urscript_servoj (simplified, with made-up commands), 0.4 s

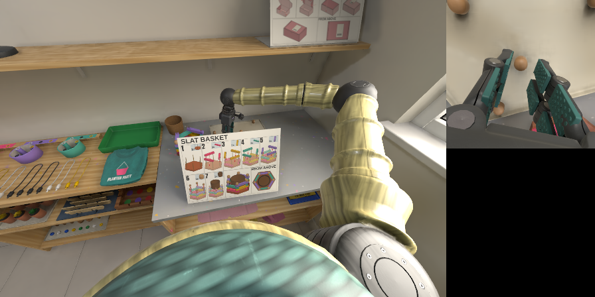R joints 99 52 70 101 -87 -77 3, 760 -289 61, 0 0 -100, -70 71 0, 31. Torso joints 588. Base. Head -20 47. Camera 125 -28 656, 64 -23 -73, -34 -94 0
servoj([1.7339, 0.9032, 1.2258, 1.7559, -1.5119, -1.3396, 0.0480])
rq_move(184)
set_torso([0.588])
set_base([0.000, 0.000, 0.0000])
set_head([-0.3496, 0.8199])

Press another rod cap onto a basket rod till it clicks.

servoj([1.6882, 0.8954, 1.2141, 1.7445, -1.5422, -1.2996, 0.0511])
set_torso([0.590])
